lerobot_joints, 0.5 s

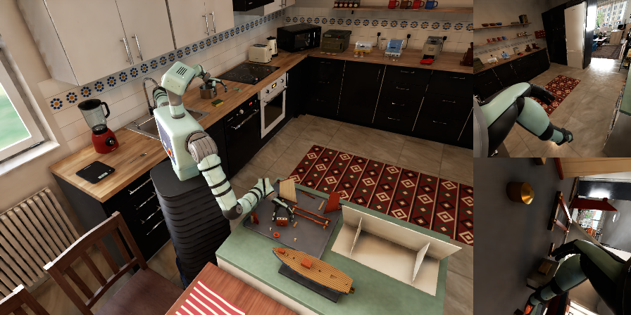R joints 3 33 -29 96 20 -127 86, 309 -424 32, -45 -63 -64, 83 -55 -4, 76, tips 13 -5 105, 18 84 105, 4 84 106. L joints -1 87 22 103 133 -77 45, 403 403 436, 0 -57 -82, -100 0 0, 62, tips 13 -2 105, 20 -77 106, 5 -77 106. Torso joints 411. Base. Camera -304 -1223 1164, 35 73 -58, 88 -48 -7
{"right_j1.pos": 2.5, "right_j2.pos": 32.8, "right_j3.pos": -29.0, "right_j4.pos": 96.5, "right_j5.pos": 19.9, "right_j6.pos": -126.5, "right_j7.pos": 86.3, "right_grip.pos": 95, "right_thumb_x.pos": 12.9, "right_thumb_y.pos": -5.2, "right_thumb_z.pos": 104.8, "right_index_x.pos": 17.6, "right_index_y.pos": 83.7, "right_index_z.pos": 105.0, "right_middle_x.pos": 3.5, "right_middle_y.pos": 84.1, "right_middle_z.pos": 105.5, "left_j1.pos": -1.4, "left_j2.pos": 86.7, "left_j3.pos": 21.7, "left_j4.pos": 103.2, "left_j5.pos": 133.5, "left_j6.pos": -76.9, "left_j7.pos": 44.8, "left_grip.pos": 77, "left_thumb_x.pos": 12.9, "left_thumb_y.pos": -2.0, "left_thumb_z.pos": 104.6, "left_index_x.pos": 19.6, "left_index_y.pos": -76.9, "left_index_z.pos": 105.7, "left_middle_x.pos": 5.1, "left_middle_y.pos": -76.8, "left_middle_z.pos": 105.5, "t1.pos": 411.0, "forward.pos": 0.0, "left.pos": 0.0, "turn_left.pos": 0.0}

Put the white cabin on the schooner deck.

{"right_j1.pos": -4.3, "right_j2.pos": 41.1, "right_j3.pos": -23.5, "right_j4.pos": 107.8, "right_j5.pos": 26.3, "right_j6.pos": -110.2, "right_j7.pos": 88.9, "right_grip.pos": 95, "right_thumb_x.pos": 12.8, "right_thumb_y.pos": -5.8, "right_thumb_z.pos": 104.2, "right_index_x.pos": 17.5, "right_index_y.pos": 84.3, "right_index_z.pos": 105.2, "right_middle_x.pos": 3.6, "right_middle_y.pos": 84.1, "right_middle_z.pos": 105.6, "left_j1.pos": -1.4, "left_j2.pos": 86.6, "left_j3.pos": 21.7, "left_j4.pos": 103.2, "left_j5.pos": 133.5, "left_j6.pos": -76.9, "left_j7.pos": 44.8, "left_grip.pos": 78, "left_thumb_x.pos": 13.0, "left_thumb_y.pos": -1.5, "left_thumb_z.pos": 105.0, "left_index_x.pos": 19.5, "left_index_y.pos": -77.0, "left_index_z.pos": 105.7, "left_middle_x.pos": 5.0, "left_middle_y.pos": -76.9, "left_middle_z.pos": 105.5, "t1.pos": 411.3, "forward.pos": 0.0, "left.pos": 0.0, "turn_left.pos": 0.0}
